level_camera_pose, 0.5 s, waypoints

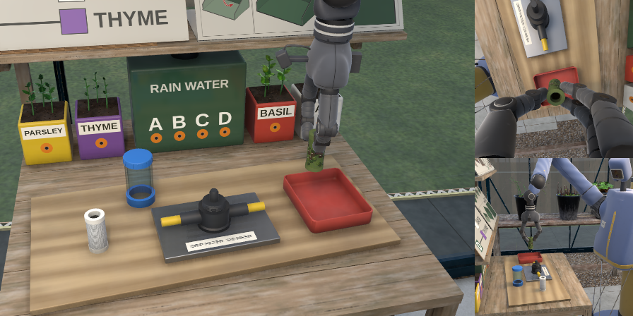R 152 476 827, -2 100 0, -1 0 100, 19, tips 0 -21 176, 15 20 177, -15 22 178. Camera 648, 1 54 84, 100 -3 0
R538619457498600500499500600019t500500500i500500500m500500500

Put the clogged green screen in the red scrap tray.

R544631459499600500500500600004t500517493i500486495m500484494
